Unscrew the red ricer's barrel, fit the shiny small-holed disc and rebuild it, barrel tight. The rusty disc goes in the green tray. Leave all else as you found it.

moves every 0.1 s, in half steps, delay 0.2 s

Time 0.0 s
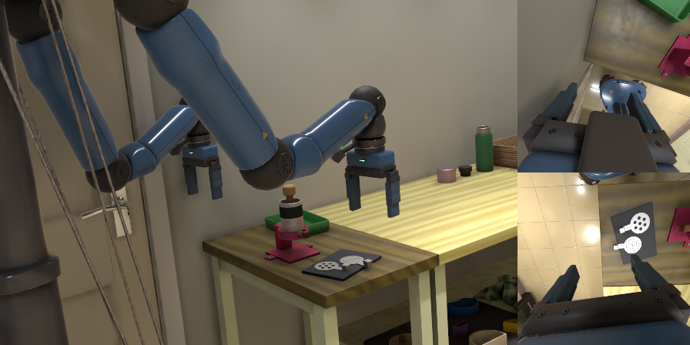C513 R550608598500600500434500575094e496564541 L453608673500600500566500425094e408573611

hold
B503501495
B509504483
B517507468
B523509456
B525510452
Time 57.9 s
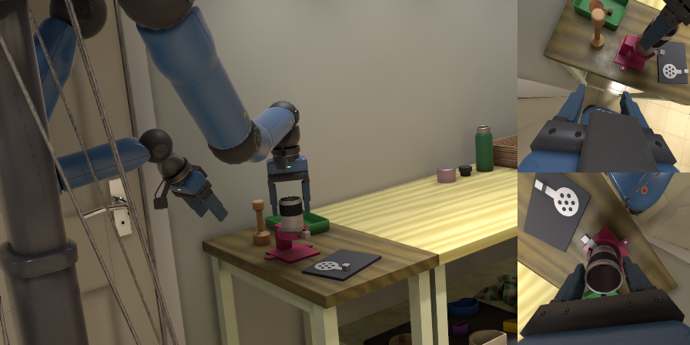C513 R507616642500600500403500476067e482555566 L461611634542582538567500426066e362564582

R501500498501390498500
R500500500501390498500
R498498499500390500500
R500498500500390500500
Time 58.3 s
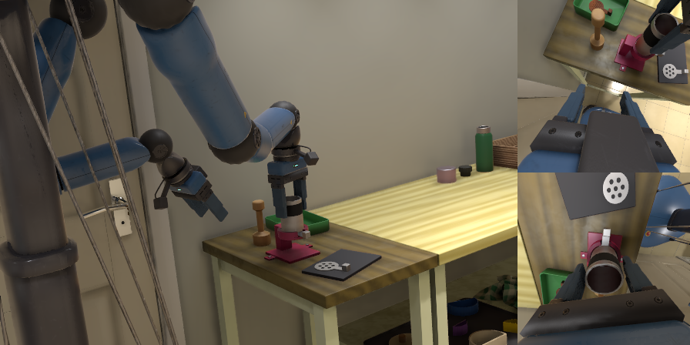C513 R507616642500600500453500412067e482556566 L461611634542582538567500426066e362564582

R500500500500390500493
R500500500500390500500
R500500500500416500500
R500500500500460500500
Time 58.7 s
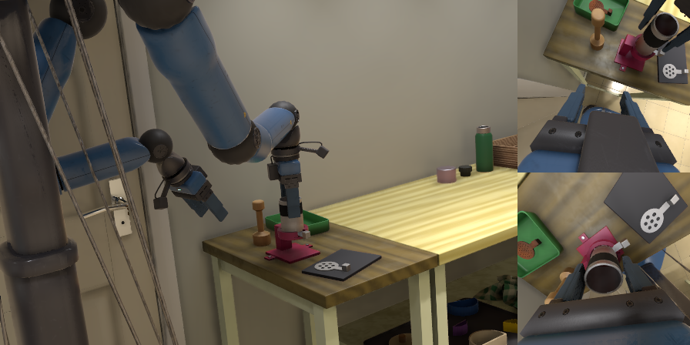C513 R507616642500600500534500406067e482556566 L461611634542582538567500426066e362564582

hold
hold
R500498500500500500460
R500498500500500500460
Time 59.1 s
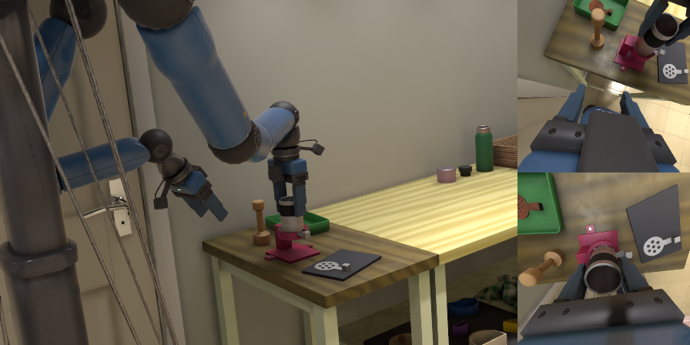C513 R507616642500600500559500419060e482555566 L461611634542582538567500426066e362564582

R500500500500500500490
R500500500500502500490
R500500500500516500490
R500500500500540500500
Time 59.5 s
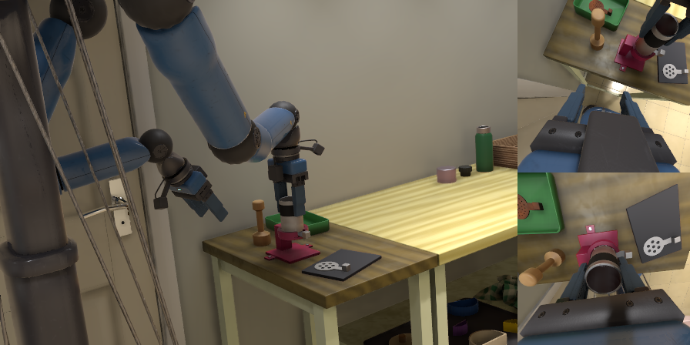C513 R507616642500600500559500419053e482555566 L461611634542582538567500426066e362564582

R500500500500568500500
R500500500500592500500
R500500500500604500500
R500500500500608500500
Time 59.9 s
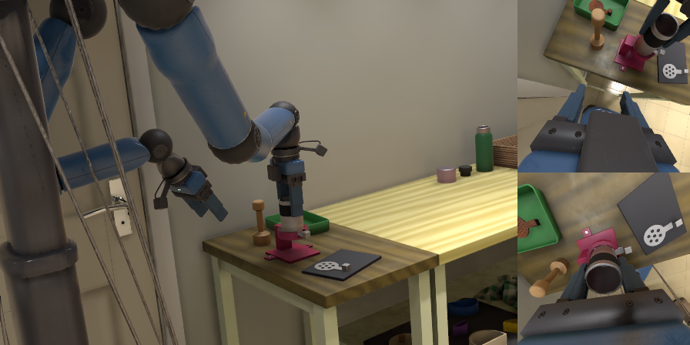C513 R507616642500600500524500403053e482555566 L461611634542582538567500426066e362564582

R500500500500608500500
R500500500500608500500
R500500500500608500500
R500500500500608500500
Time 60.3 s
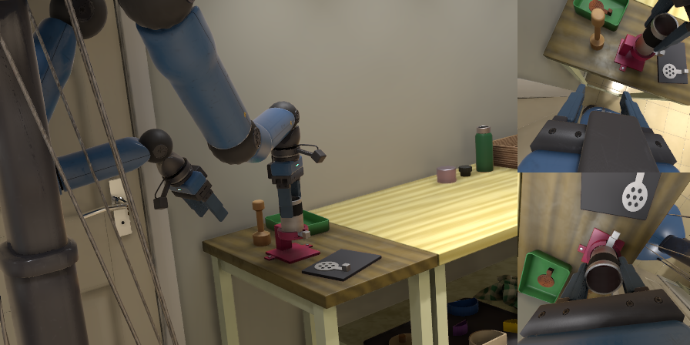C513 R507617642500600500446500416053e482556566 L461611634542582538567500426066e362564582

R500500500500610500500
R499500502500610500500
R499500502500608500500
R500500500500608500500
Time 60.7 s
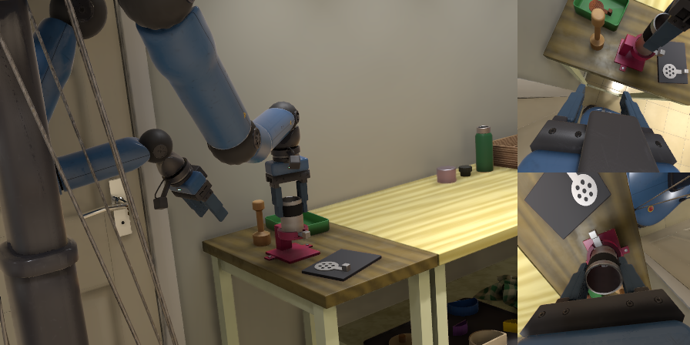C513 R507617641500600500401500483053e482556566 L461611634542582538567500426066e362564582

R502498501500608500500
R502498501500608500500
R502498501500608500500
R502498501500608500500
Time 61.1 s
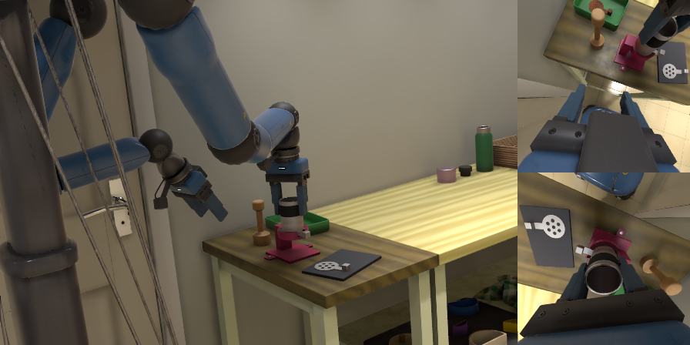C513 R507617642500600500420500561053e482556566 L461611634542582538567500426066e362564582

R502498501500608500500
R502498501500610500500
R502498501500610500500
R502498501500608500500
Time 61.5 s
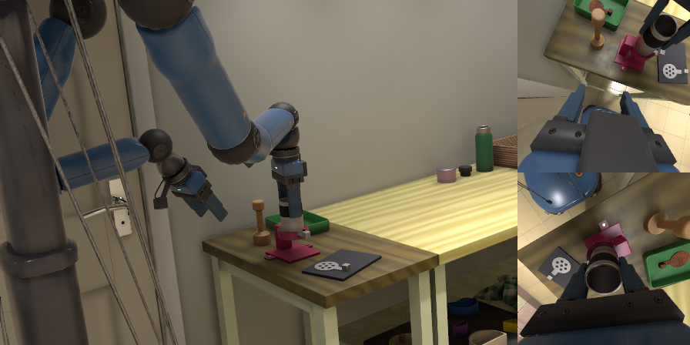C513 R507617642500600500491500600053e482556566 L461611634542582538567500426066e362564582

R502498501500608500500
R502498501500608500500
R501498498500608500500
R501498498500608500500
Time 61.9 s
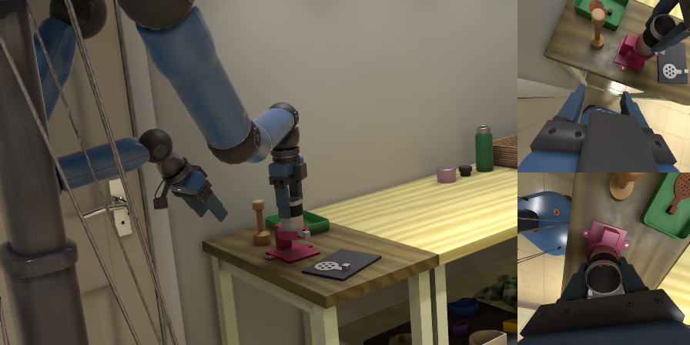C513 R507617642500600500567500574053e482555566 L461611634542582538567500426066e362564582

R501498498500600500500
R501498498500582500500
R501498498500554500500
R501498498500524500500
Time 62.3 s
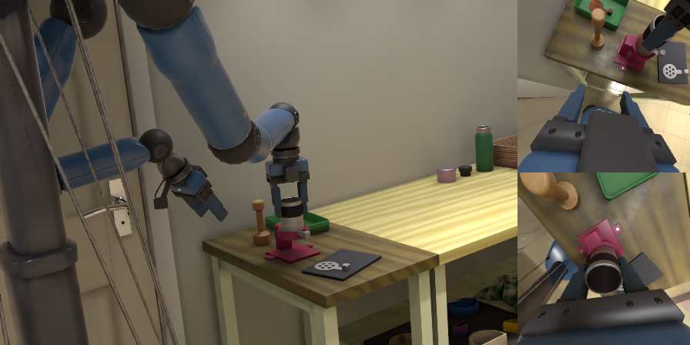C513 R507617642500600500600500507053e482556566 L461611635542582538567500426066e362564582

hold
hold
R500498500500500500514
hold
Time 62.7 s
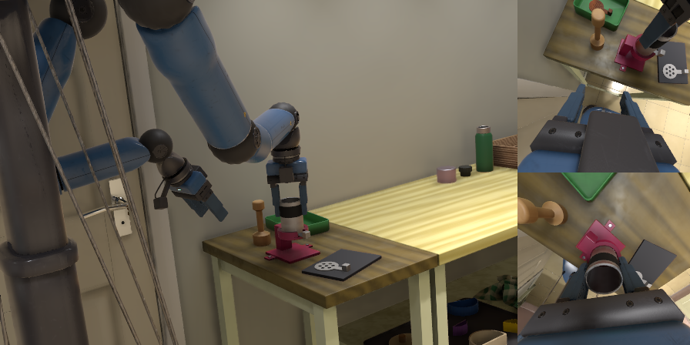C513 R507617642500600500599500489053e482555566 L461611634542582538567500426066e362564582

hold
hold
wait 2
R501500498500492500500
R501500498500456500500
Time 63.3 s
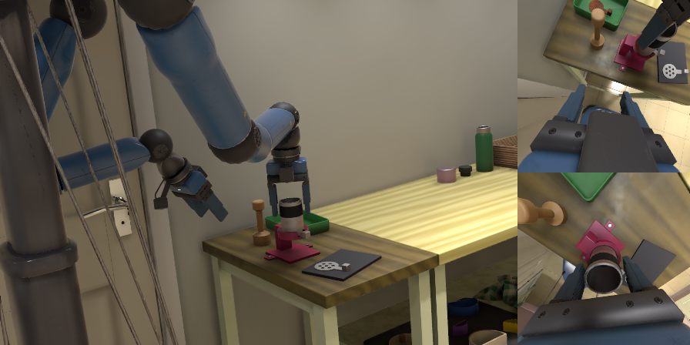C513 R507617642500600500599500490067e482555566 L461611634542582538567500426066e362564582

R498500499500420500500
R498500499500402500500
R500502500500398500500
R500502500500398500500
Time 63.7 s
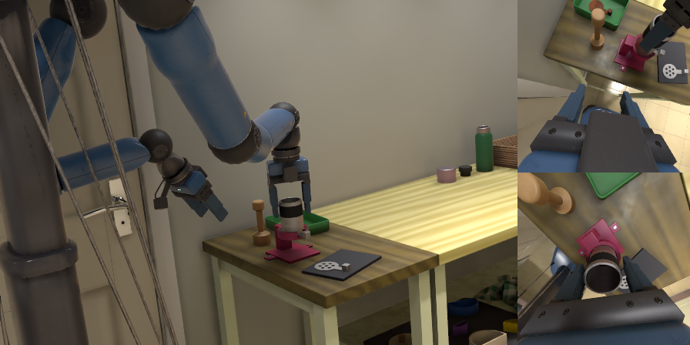C513 R507617642500600500595500531067e482556566 L461611634542582538567500426066e362564582

R500500500500398500500
R500498500500400500500
R500498500500400500500
R500500500500398500500
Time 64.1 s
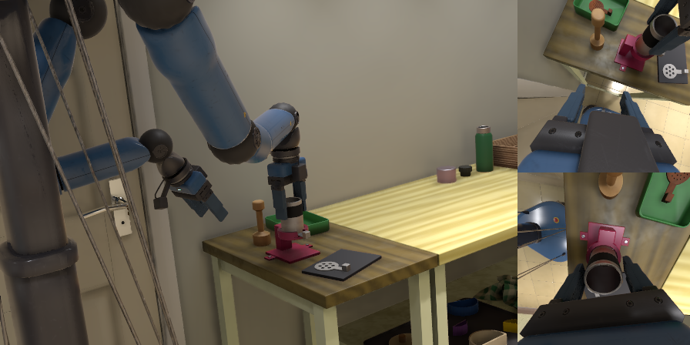C513 R507617642500600500546500589067e482556566 L461611634542582538567500426066e362564582

R500500500500398500500
R500500500500398500500
R500500500500398500500
R499500497500400500500
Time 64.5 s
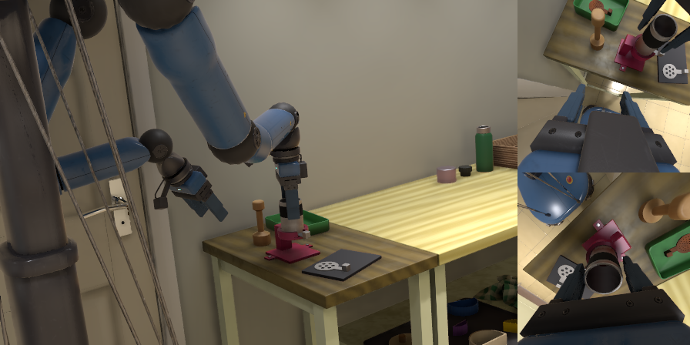C513 R507617642500600500471500596067e482556566 L461611634542582538567500426066e362564582

R498498499500400500500
R500498500498398499500
R500500500498398499500
R500500500500398500500
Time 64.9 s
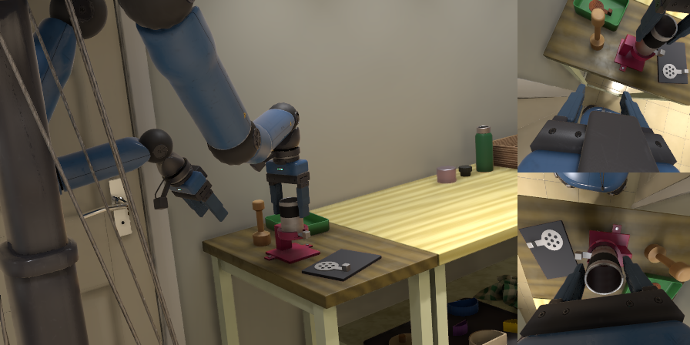C513 R507617642500600500413500549067e482555566 L461611634542582538567500426066e362564582

R500500500500400500500
R500500500500400500500
R500498500500398500500
R500498500500398500500
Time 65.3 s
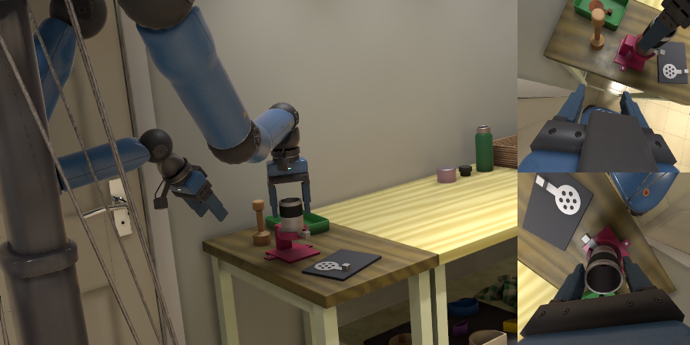C513 R507617642500600500403500475067e482555566 L461611634542582538567500426066e362564582

R500500500500398500493
R500500500500398500500
R500500500500406500500
R500500500500442500500
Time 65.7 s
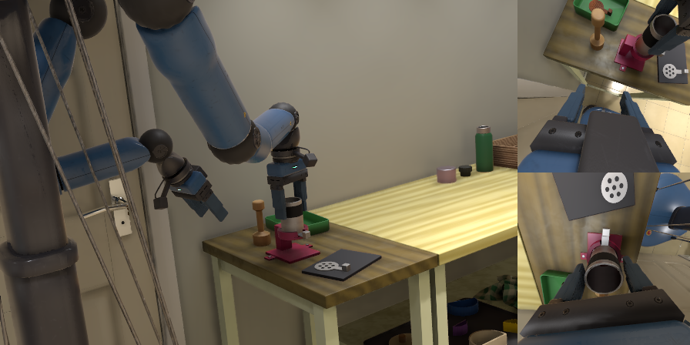C513 R507617642500600500449500414067e482555566 L461611634542582538567500426066e362564582

R500498500500480500500
hold
R500500500500500500460
R501500498500500500460
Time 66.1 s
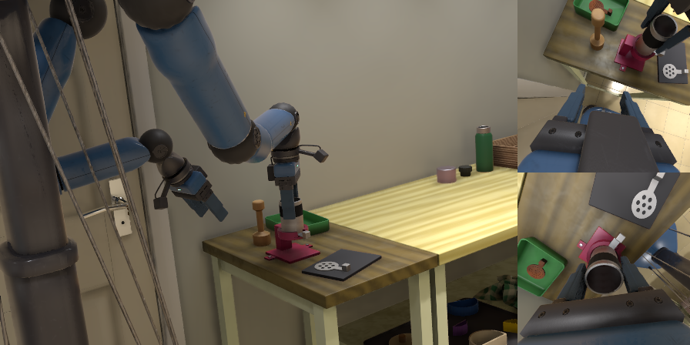C513 R507617642500600500483500402060e482555566 L461611634542582538567500426066e362564582

R500500500500500500490
R500500500500502500490
R500500500500502500490
R500500500500500500500
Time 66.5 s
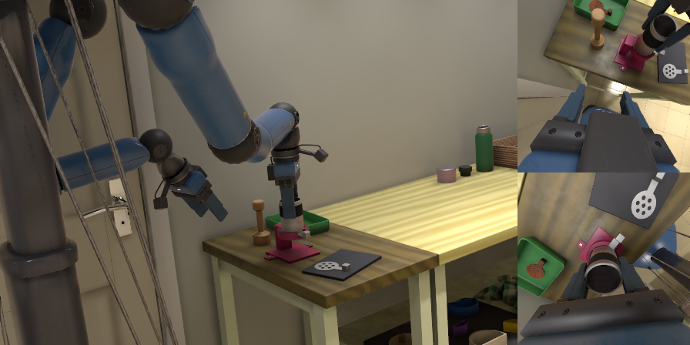C513 R507617642500600500482500402054e482555566 L461611634542582538567500426066e362564582

hold
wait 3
R500500500500526500500
R500500500500554500500
R500500500500576500500
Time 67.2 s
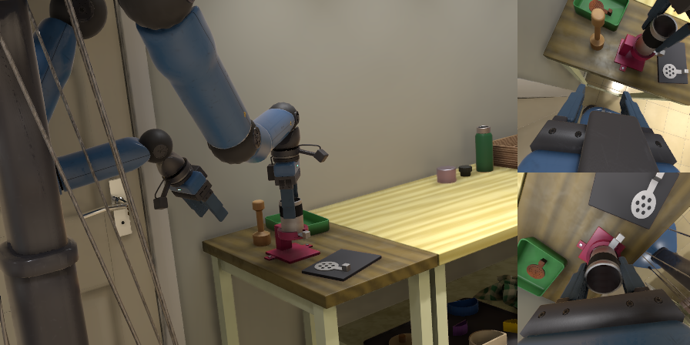C513 R507617642500600500475500403054e482555566 L461611634542582538567500426066e362564582

R500500500500592500500
R500500500500600500500
R500500500500602500500
R500500500500602500500
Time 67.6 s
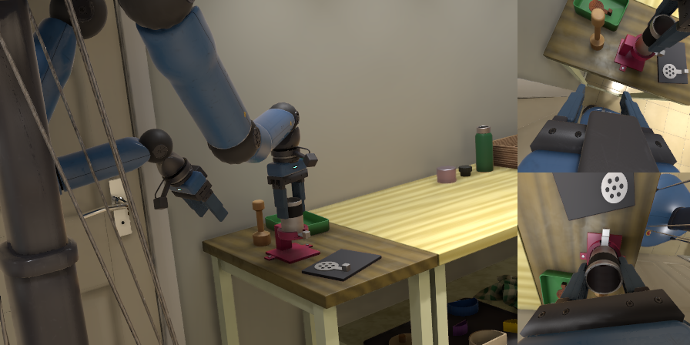C513 R507617642500600500421500439054e482555566 L461611634542582538567500426066e362564582

R500500500500600500500
R500500500500600500500
R500500500500600500500
R500500500500602500500
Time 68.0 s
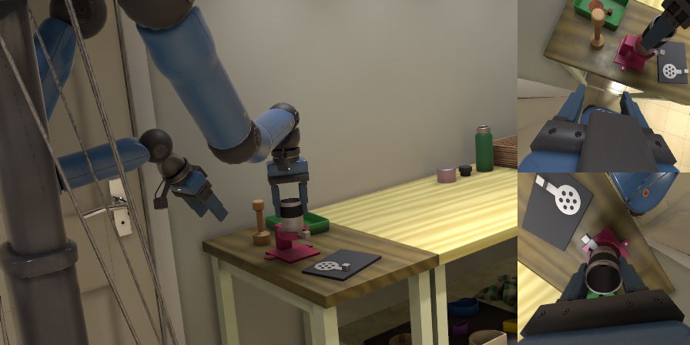C513 R507617642500600500401500511054e482556566 L461611634542582538567500426066e362564582

R500500500500602500500
R500500500500600500500
R500500500500600500500
R500500500500602500500
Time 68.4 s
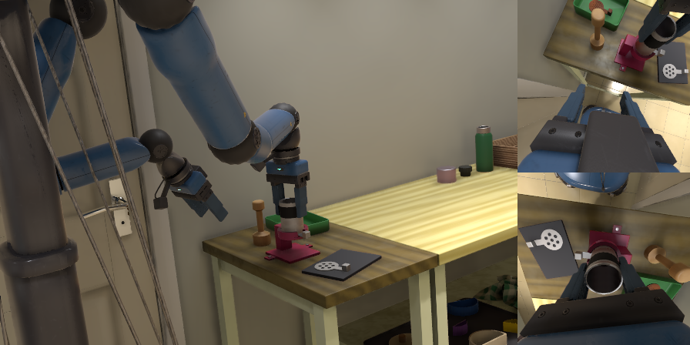C513 R507617642500600500436500577054e482556566 L461611634542582538567500426066e362564582

R500500500500602500500
R500500500500600500500
R500500500500598500500
R500500500500584500500
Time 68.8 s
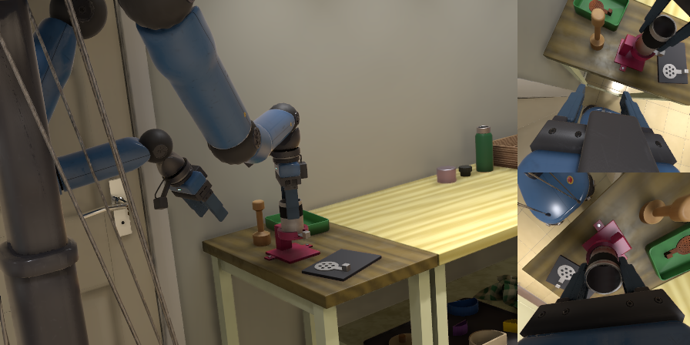C513 R507618642500600500508500600054e482556566 L461611634542582538567500426066e362564582

R500500500500566500500
R500500500500548500500
R500500500500536500500
R500500500500530500500
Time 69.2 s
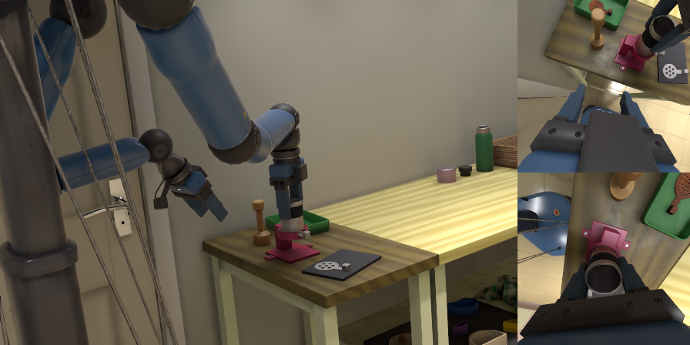C513 R507618642500600500557500582054e482556566 L461611634542582538567500426066e362564582

R500500500500528500500
R500500500500528500500
R500500500500528500500
R500500500500532500500
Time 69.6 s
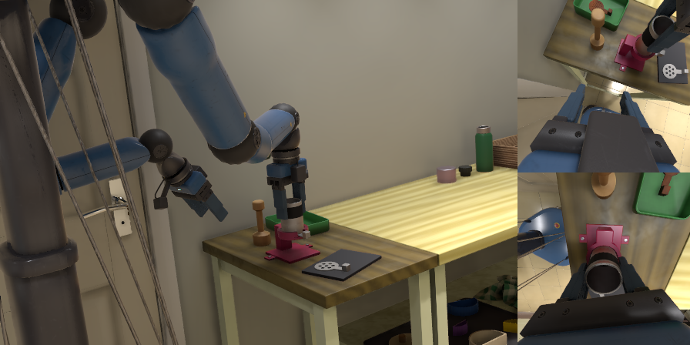C513 R507618642500600500572500569054e482556566 L461611634542582538567500426066e362564582

R500500500500494500500
hold
hold
hold
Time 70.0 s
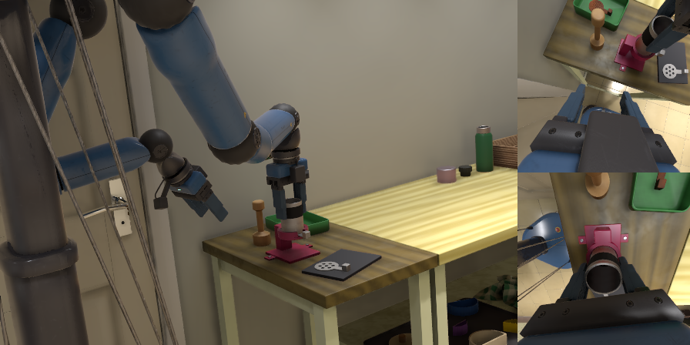C513 R507618642500600500575500566054e482556566 L461611634542582538567500426066e362564582

hold
R500500500500500500500
R500500500500506500500
R500500500500508500500
hold
hold
R500500500500500500500
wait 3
R500500500500500500532
hold
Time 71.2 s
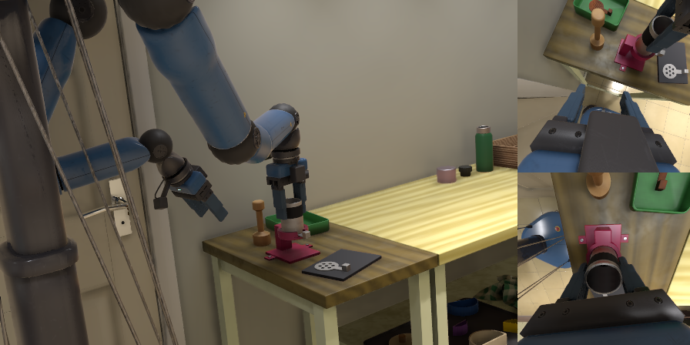C513 R507618642500600500575500567054e482556566 L461611634542582538567500426066e362564582

hold
hold
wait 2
R500498500
R500484500500506500500 L507498510
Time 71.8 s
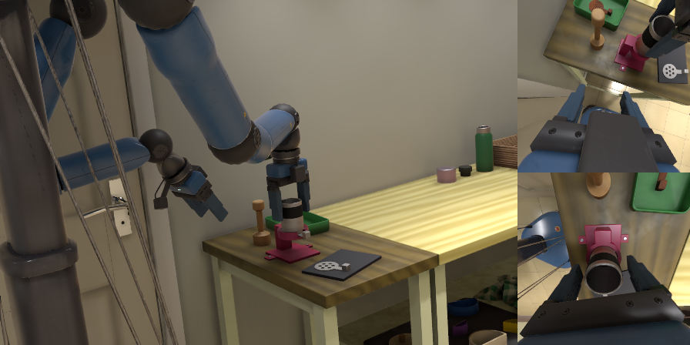C513 R507618642500600500575500567086e482556566 L461611634542582538567500426066e362564582

R500466500500508500500 L515496524
R510448498 L528492545
R524436495500498500500 L540490562
R554454491500494500500 L549488572
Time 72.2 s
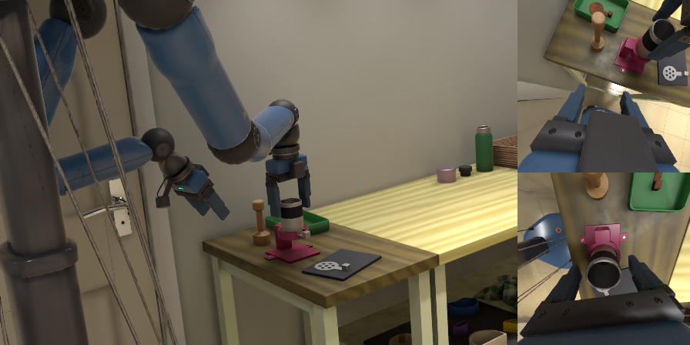C513 R507613642500600500577500564086e482556566 L463610638543582538567499426066e369567580

R583488487498490499500 L551486578
R597506484497488501500 L549486577
R601510484500488500500 L547488571
R597508484500488500500 L536490556
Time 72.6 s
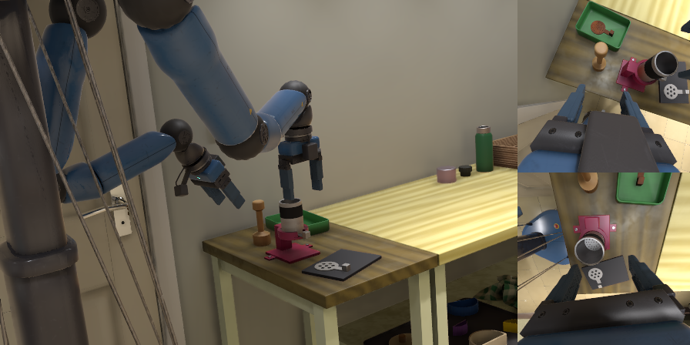C513 R520606639500600500573500568086e490552567 L474608654543582538567499426066e389575585

R591506484500488500500 L523492537
R572502486501490498500 L510496517
R548502491501494498500 L503498503
R524500495
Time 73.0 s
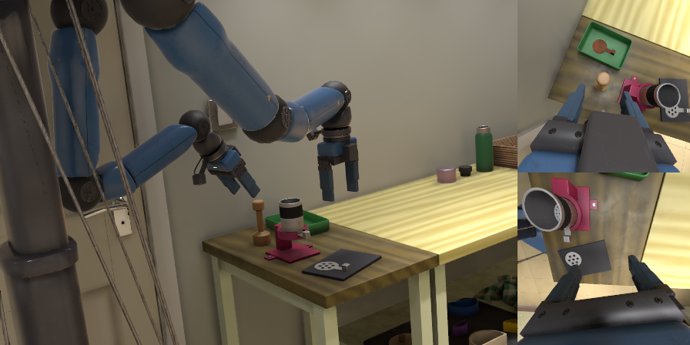C513 R542608636499600500567501574086e500545568 L481606665542582538567499426066e398578592

R507498499
R500500500
hold
L500500500500500500488
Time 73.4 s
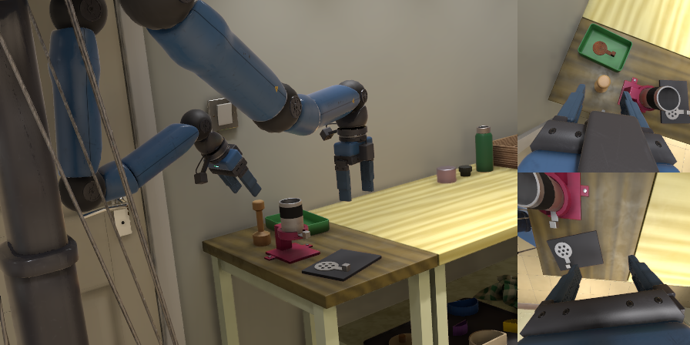C513 R546608635500600500566500576086e502543569 L481606665542582538567500426066e398578592

L505510504
L513524510
L520538518
L527548523
L523544521
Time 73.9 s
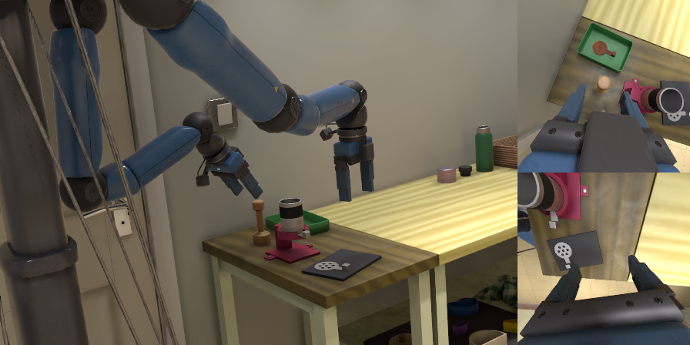C513 R546608635500600500566500575086e502543569 L483610667542582538567500426054e400578594

L515532515
L511522509
L508518506
L505510504
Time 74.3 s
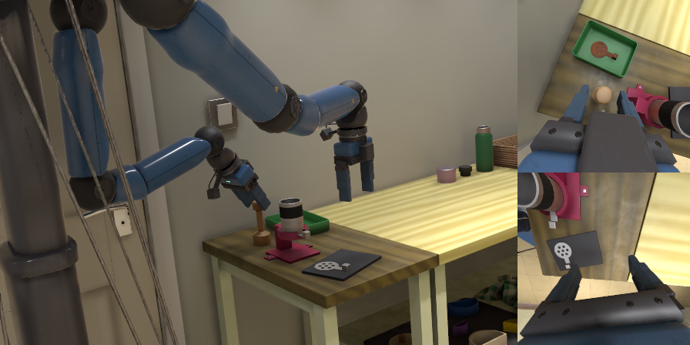C513 R546608635500600500566500575086e502543569 L487618671542582538567500426054e403579596

hold
hold
L500500500500500500460
L500500500500500500460
L500498500500500500460
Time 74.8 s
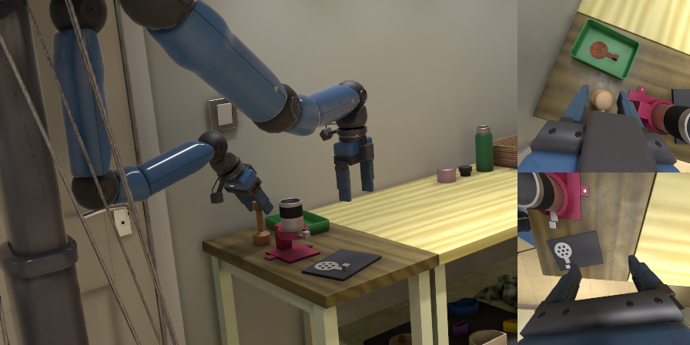C513 R546608635500600500566500575086e502543569 L488620672542582538567500426054e404579597

hold
L500500500500500500460
L500500500500500500469
hold
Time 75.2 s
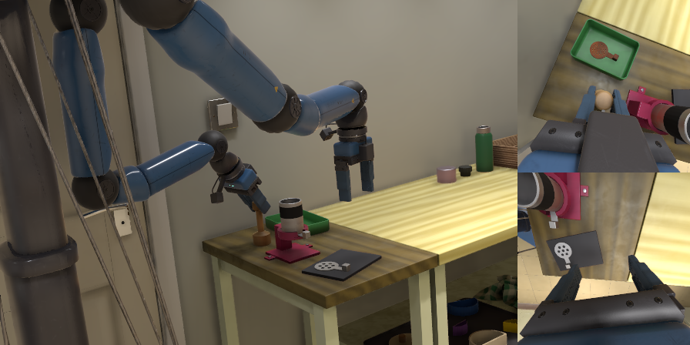C513 R546608635500600500566500575086e502543569 L488620672542582538567500426031e404579597

hold
L501480498
L501456498
L502428495500504500500
L507408490500508500500
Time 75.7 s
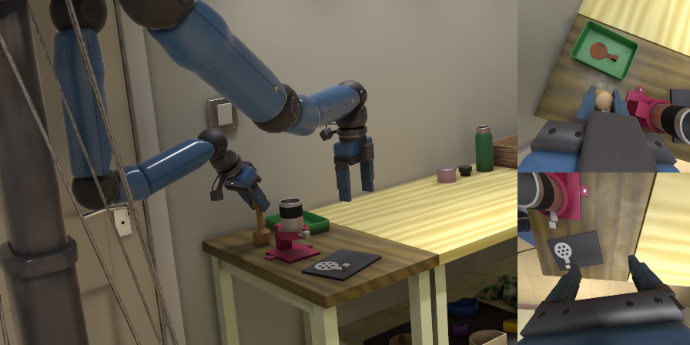C513 R546608635500600500566500575086e502543569 L489616672542582538567500426030e404579597

L511398485500512500500
L513396480500516500500
L519400473500518500500
L526406466500520500500
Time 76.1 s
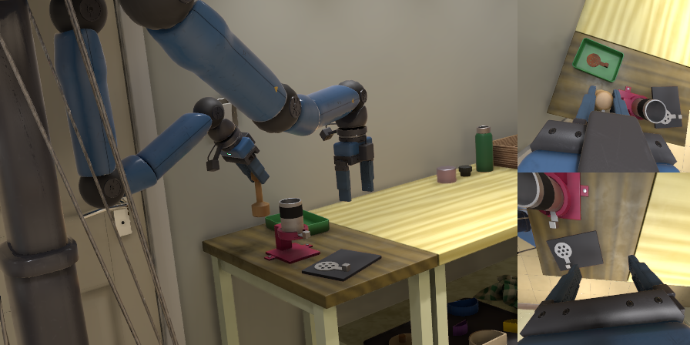C513 R546608635500600500566500575086e502543569 L490594669545582534560500420030e409579601

L540430446500520500500
L552456427500520500500
L557480416500518500500
L557498418500516500500
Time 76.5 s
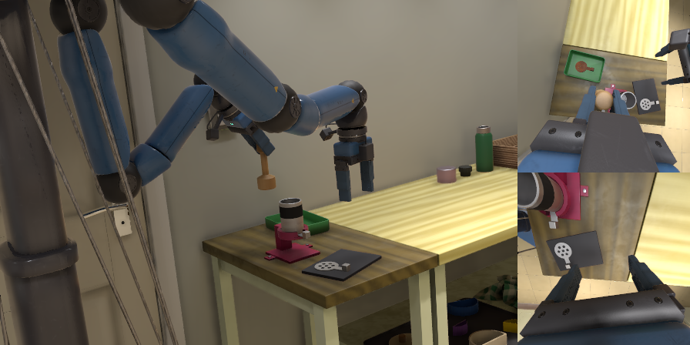C513 R546608635500600500566500575086e502543569 L499579657550582527548500412030e416578606

L544508436500512500500
L529510460498508499500
L513506482498504499500
hold
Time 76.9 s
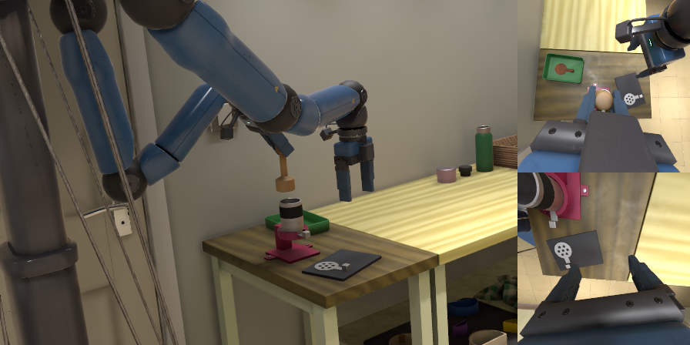C513 R546608635500600500566500575086e502543569 L509580643552583523540500408030e418578605

hold
hold
L501510498
L501522498
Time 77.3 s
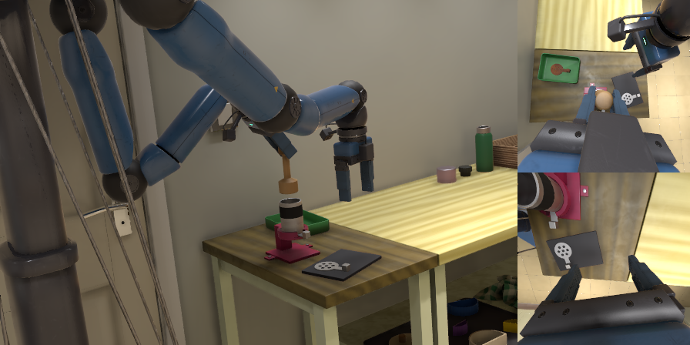C513 R546608635500600500566500575086e502543569 L509580643552582522539500408030e418578605

L500524500
L497520501
L498518499
L500518500
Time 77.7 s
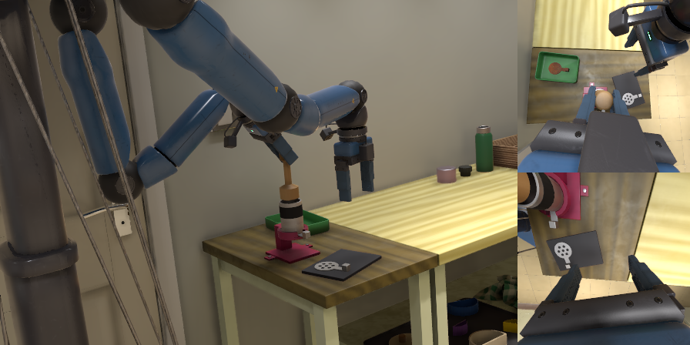C513 R546608635500600500566500575086e502543569 L509585643552583522539500408030e416579604

L500520500
L500526500
L500542500
L500554500
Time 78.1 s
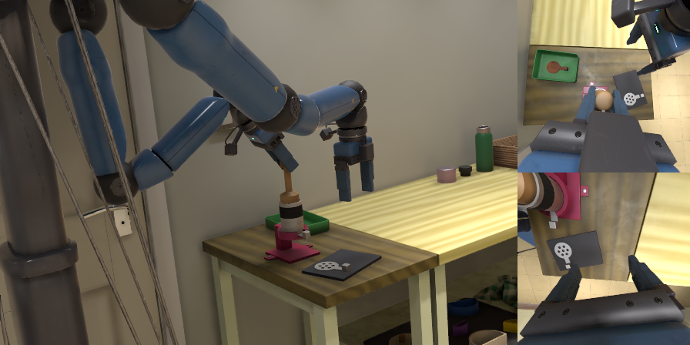C513 R546608635500600500566500575086e502543569 L509590643552583522539500408030e413579603

L498552499
L498542499
L498530499
L499520497
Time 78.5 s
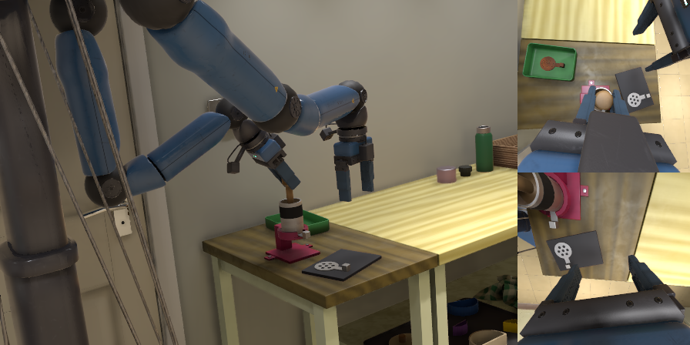C513 R546608635500600500566500575086e502543569 L509601643552582522539500408030e409579601

L501514498
L500512500
hold
hold
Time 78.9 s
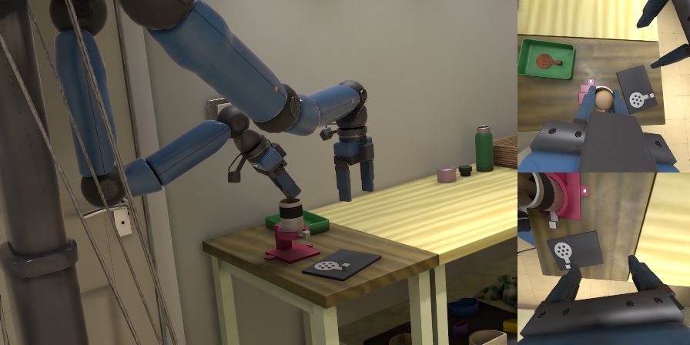C513 R546608635500600500566500575086e502543569 L509605643552583522539500408030e407579601

L500500500500500500536
hold
hold
hold
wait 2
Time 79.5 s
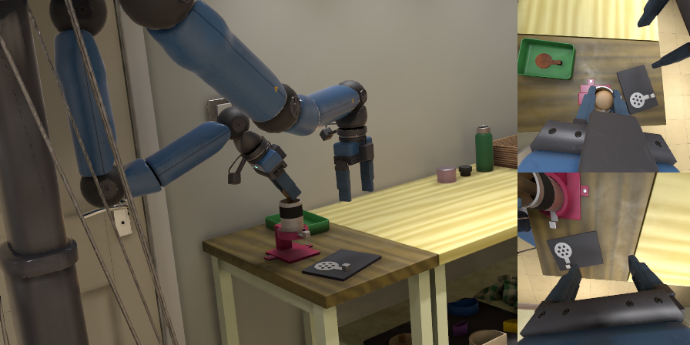C513 R546608635500600500566500575086e502543569 L509605643552582522539500408037e407579601

hold
hold
L498496499
L491486496
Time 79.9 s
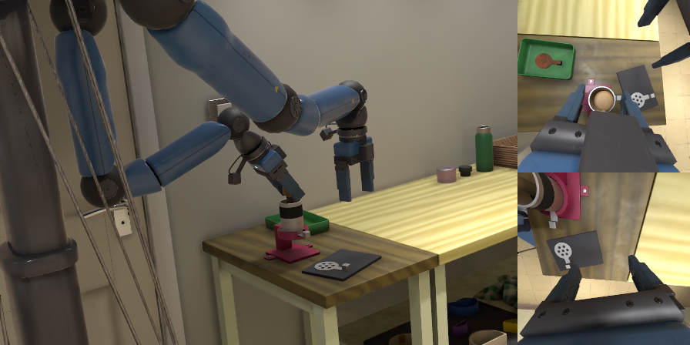C513 R546608635500600500566500575086e502543569 L509605643552582522539500408066e407579601

L482472492
L471450487
L462432483
L455426482
